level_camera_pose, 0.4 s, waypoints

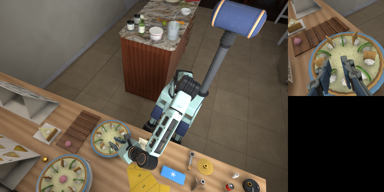R -134 862 364, -60 59 53, 66 0 75, 25. Base. Camera 979, 2 78 62, 100 -3 0
R466716341440559553566500575025 B500500500

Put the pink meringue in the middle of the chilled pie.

R451715343422559521527500596062
